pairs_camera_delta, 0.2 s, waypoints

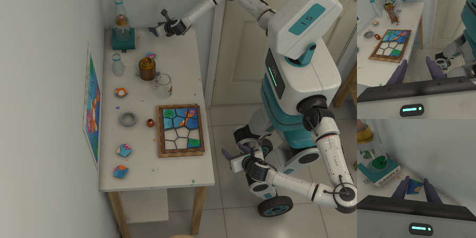R -123 -488 2180, -48 -20 86, 80 -49 33, 50. L 227 128 1740, -27 -25 93, 94 -28 20, 65. Base. Camera 2433, 2 -54 -84

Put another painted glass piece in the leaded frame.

R: position x=-10 y=+2 z=-49 rotation rx=+0.1 ry=-3.7 rz=-5.7 grip=-10 | L: position x=+0 y=+0 z=+0 | base forward=+0 left=+0 turn_left=+0.0
